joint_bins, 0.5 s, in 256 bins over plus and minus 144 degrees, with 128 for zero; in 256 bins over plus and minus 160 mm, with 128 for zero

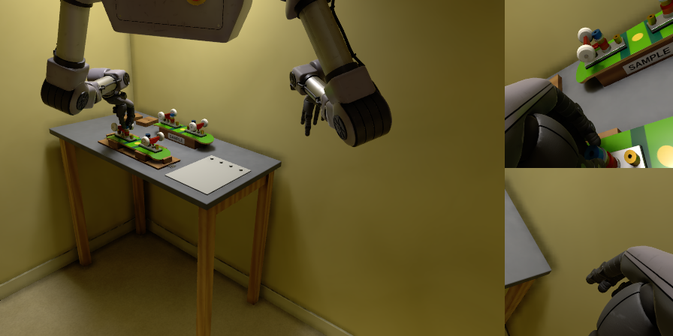R joints -36 30 139 9 -65 25, 306 -329 1006, 0 0 -100, 100 0 0, 96, tips 15 -12 123, 26 105 124, 5 106 125, -16 106 122, -40 102 103. L joints -1 18 93 25 -56 -12, 476 365 878, 0 1 -100, -98 19 0, 10, tips 15 -34 124, 22 -60 125, 5 -58 125, -11 -40 61, -27 -38 55. Torso joints 764. Base. Camera -785 -226 1348, 90 5 -43, 10 -99 8

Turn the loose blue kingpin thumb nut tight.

128 128 128 128 128 128 255 128 128 128 128 128 128 128 128 128 128 128 128 128 128 128 135 133 121 148 117 96 0 128 128 128 128 128 128 128 128 128 128 127 126 128 127 126 128 128 128 128
